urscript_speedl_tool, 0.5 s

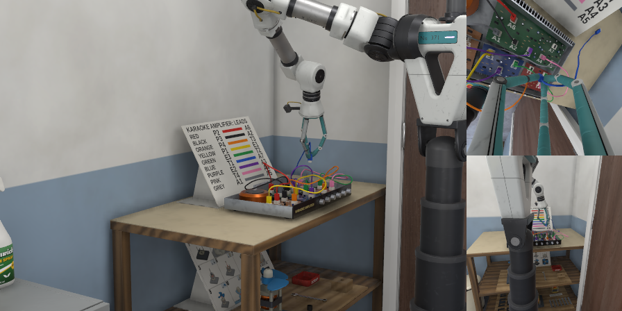R 270 346 2375, 4 95 29, 56 -27 78, 5, tips 0 -18 199, 5 1 200, -3 1 200. Base. Camera 1345, 0 15 99, 100 0 0

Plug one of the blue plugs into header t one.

speedl(in_tool([-0.015, -0.030, 0.112, 0.00, 0.01, -0.01]), a=5)
rq_move(239)
set_thumb([0.000, 0.000, 0.000])
set_index([0.000, 0.000, 0.000])
set_middle([0.000, 0.000, 0.000])
set_base([0.000, 0.000, 0.000])
